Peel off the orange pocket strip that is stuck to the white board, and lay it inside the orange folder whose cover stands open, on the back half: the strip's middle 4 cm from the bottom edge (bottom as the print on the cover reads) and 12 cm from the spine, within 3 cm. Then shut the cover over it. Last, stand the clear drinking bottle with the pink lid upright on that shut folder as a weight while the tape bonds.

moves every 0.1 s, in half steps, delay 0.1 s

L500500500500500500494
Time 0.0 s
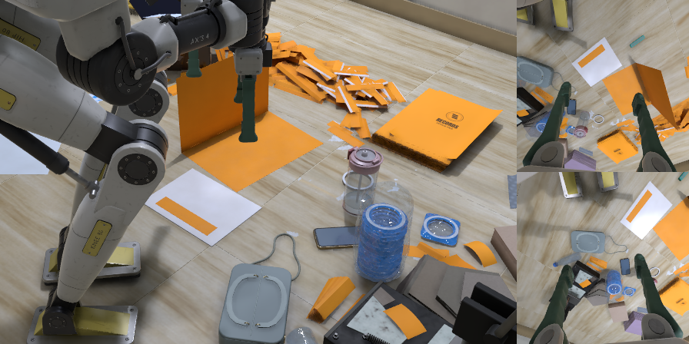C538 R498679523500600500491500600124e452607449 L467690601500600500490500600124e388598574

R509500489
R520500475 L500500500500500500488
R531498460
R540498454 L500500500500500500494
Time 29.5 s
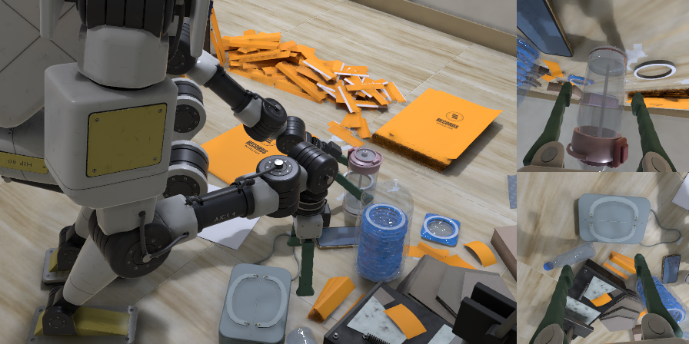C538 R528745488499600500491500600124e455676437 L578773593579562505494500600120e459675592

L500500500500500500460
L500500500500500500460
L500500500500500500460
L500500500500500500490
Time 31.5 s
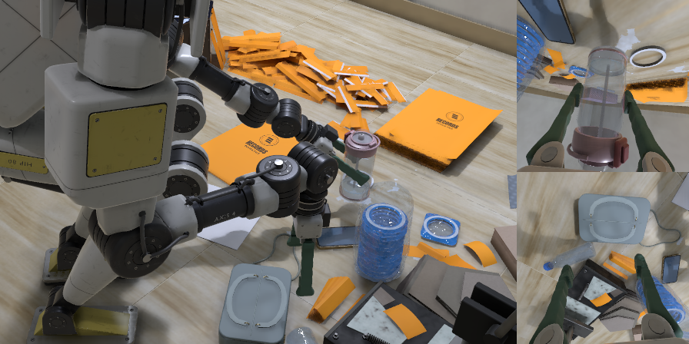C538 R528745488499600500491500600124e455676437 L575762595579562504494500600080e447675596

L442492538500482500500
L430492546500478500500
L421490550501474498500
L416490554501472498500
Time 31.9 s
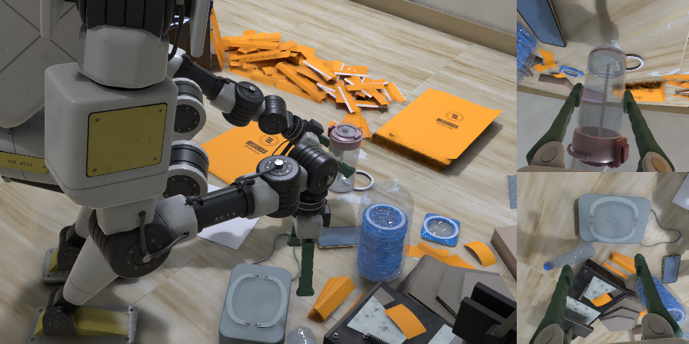C538 R528745488499600500491500600124e455676437 L563760602577562514482501598080e436675594

L412492557502472501500
L412492557500472500500
L411496554501472498500
L411498554503472499500
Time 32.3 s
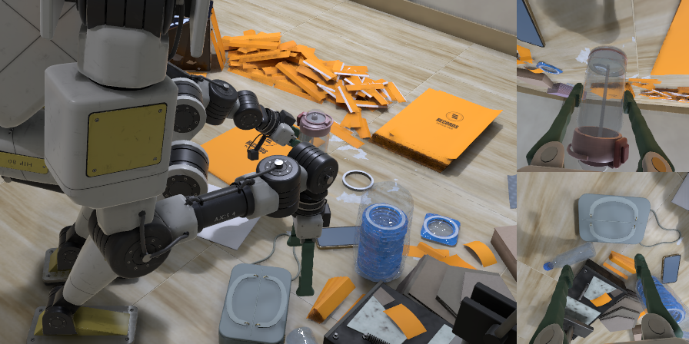C538 R528745488499600500491500600124e455676437 L544759614572562530462501592080e421672589

L411502554502472501500
L413504555500472500500e464486483
L413510555500472500500e467486485
L411512554500472500500e472488481
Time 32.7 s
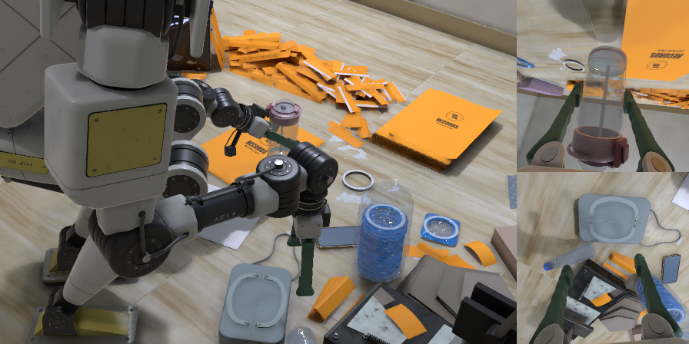C538 R528745488499600500491500600124e455676437 L524759626565562545443500582080e411668585

L411512554500472500500e477488479
L412514552500472500500e482490480
L416514550502474501500e485492482
L425512546502476501500e489494487
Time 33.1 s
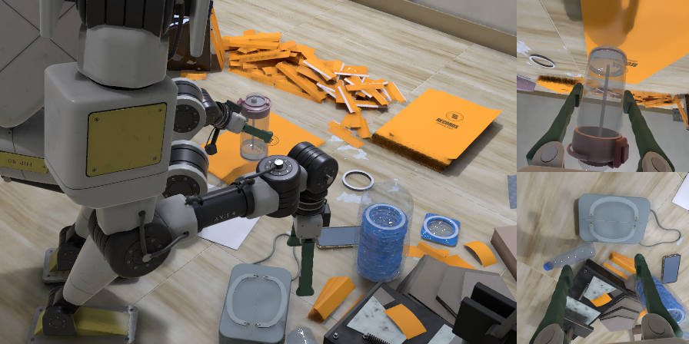C538 R528745488499600500491500600124e455676437 L504762638554562557427501568080e405666581

L443508536500480500500
L458506524500486500500
L477502512
L493500503
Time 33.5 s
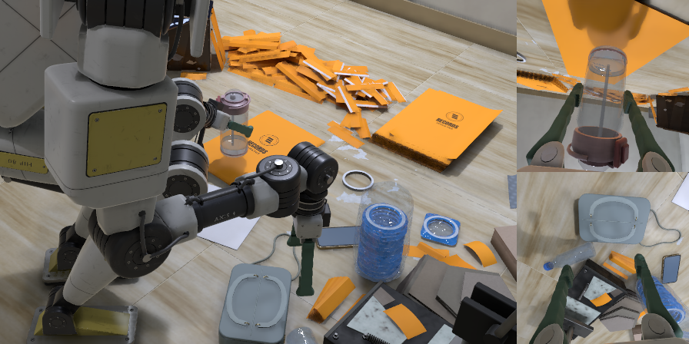C538 R528745488499600500491500600124e455676437 L491764646545562565418500557080e403664578

hold
L500500500
L500502500
L500512500
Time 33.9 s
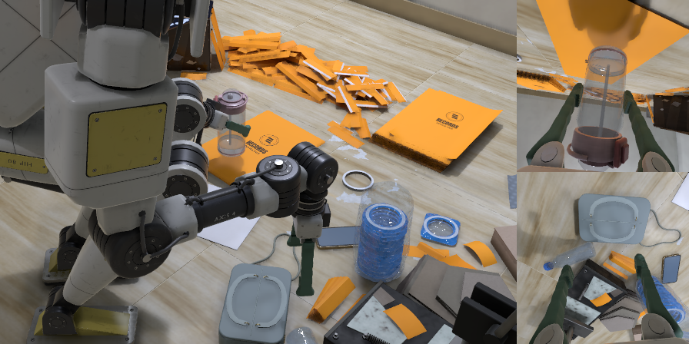C538 R528745488499600500491500600124e455676437 L490764646544562565417500556080e403664578

L500522500
L500526500
L501526498
L500520500
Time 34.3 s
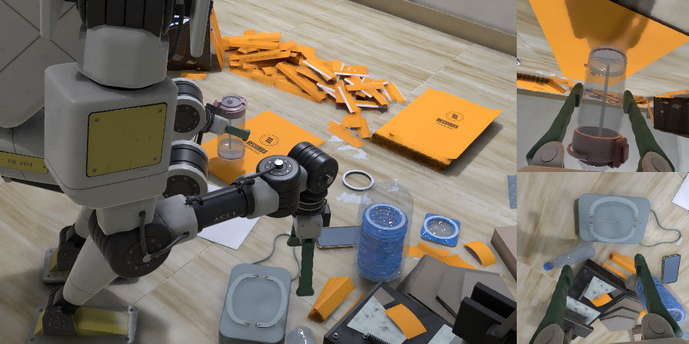C538 R528745488499600500491500600124e455676437 L490769647545561565418500557080e406666579

L500512500
L500506500
hold
hold
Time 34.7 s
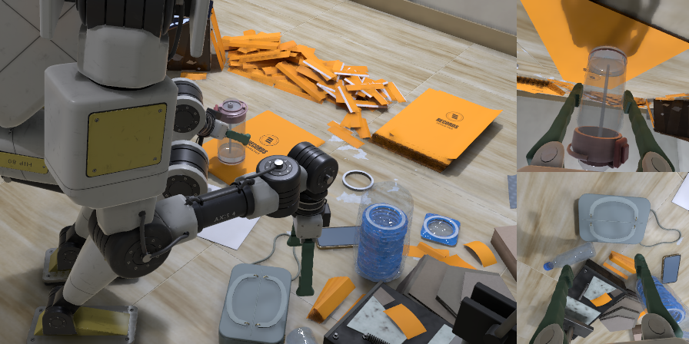C538 R528745488499600500491500600124e455676437 L490772647544562565417500557080e408667579

L500504500500500500535
hold
hold
hold
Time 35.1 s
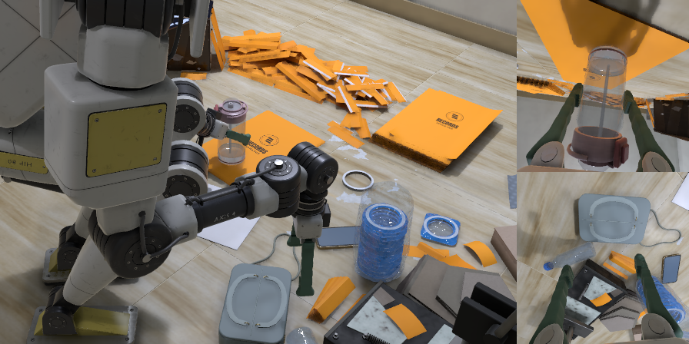C538 R528745488499600500491500600124e455676437 L490772647544562565417500557081e409667579

hold
hold
L498500499
hold
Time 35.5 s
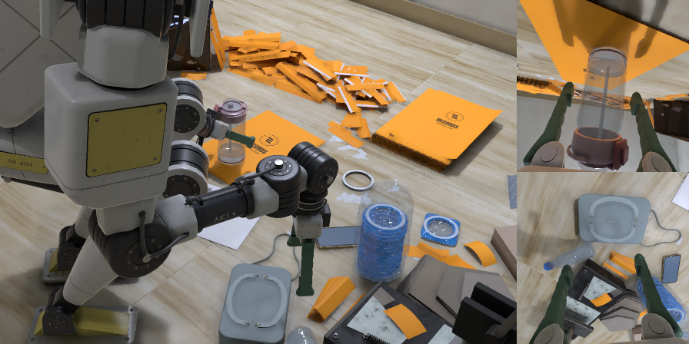C538 R528745488499600500491500600124e455676437 L490772647544562565418500557115e409667579

L494496491
L486490477
L474482461
L464476448
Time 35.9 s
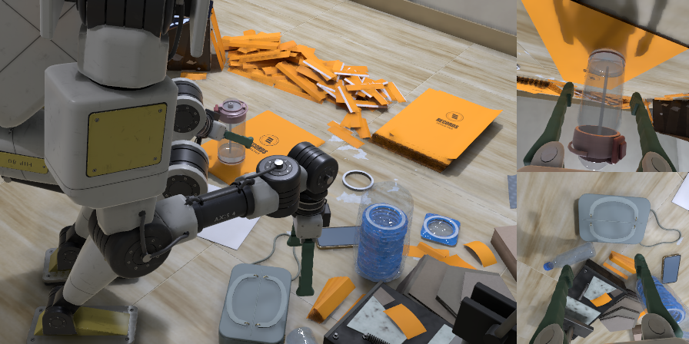C538 R528745488499600500491500600124e455676437 L488771644544562565417500556115e407666577

L457468436
L455458435
L458450437
L462446447e447458480
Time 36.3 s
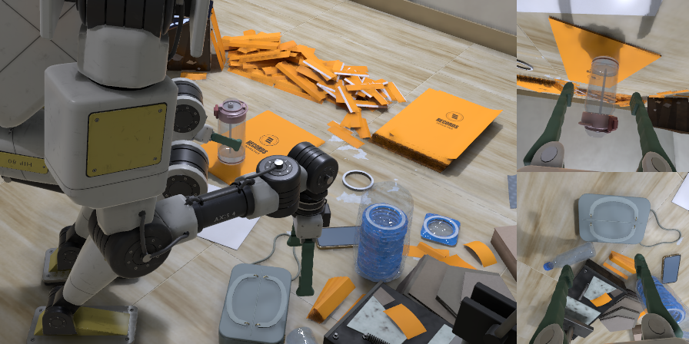C538 R528745488499600500491500600124e455676437 L480764631544562565418500557115e397659568

L469450455e454464498
L476462467e468472495
L486476477e483482490
hold
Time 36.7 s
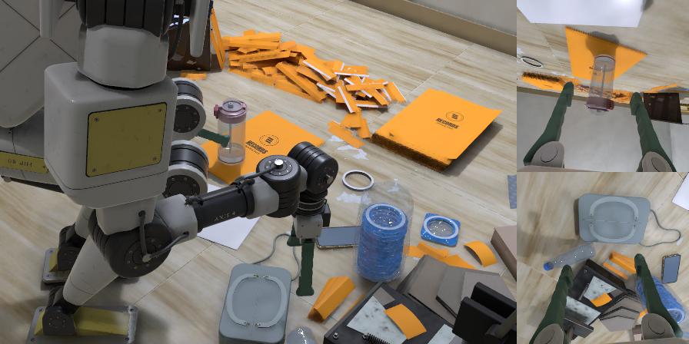C538 R528745488499600500491500600124e455676437 L472753621544562565417500556115e387651565

hold
hold
hold
hold
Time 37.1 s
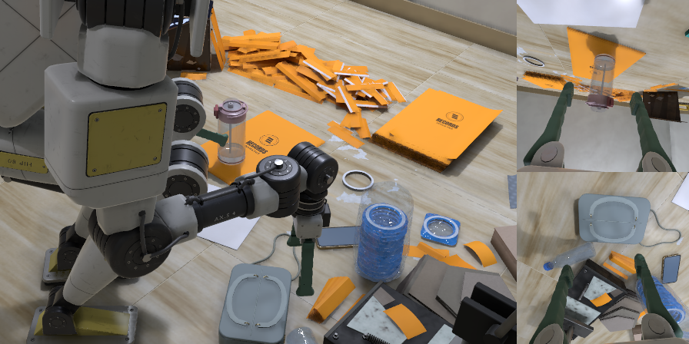C538 R528745488499600500491500600124e455676437 L472752620544562565417500557115e386650564

hold
hold
hold
hold
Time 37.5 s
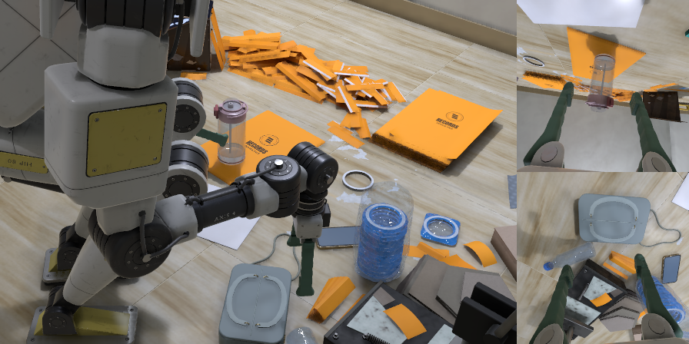C538 R528745488499600500491500600124e455676437 L472752620544562565417500556115e386650564

hold
hold
hold
hold
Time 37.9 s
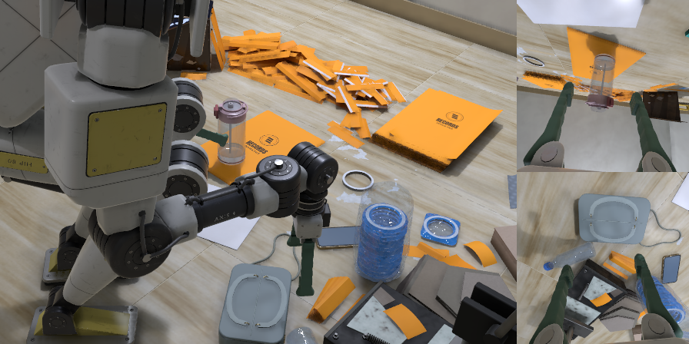C538 R528745488499600500491500600124e455676437 L472752620544562565417500556115e386650564

done
